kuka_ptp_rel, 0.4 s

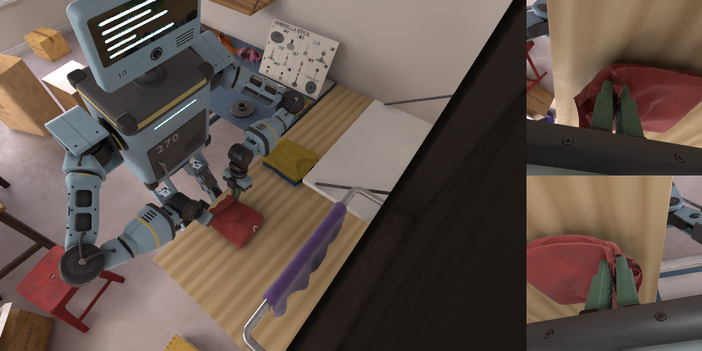R joints 91 45 -111 132 -121 54 2, 285 -95 855, -1 37 -93, -100 -4 0, 7. L joints 74 34 -92 126 -126 71 6, 297 36 848, 2 -32 -95, 100 5 1, 6. Torso joints 478. Base. Camera 809 -341 1854, -40 43 -81, 77 64 -4

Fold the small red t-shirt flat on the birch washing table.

R: PTP_REL {A1 4.48, A2 -0.12, A3 2.21, A4 -2.57, A5 12.32, A6 0.54, A7 -7.19}
R: GRIP(6.9)
L: PTP_REL {A1 2.88, A2 0.63, A3 3.05, A4 -1.78, A5 9.02, A6 -0.05, A7 -4.44}
L: GRIP(0.0)
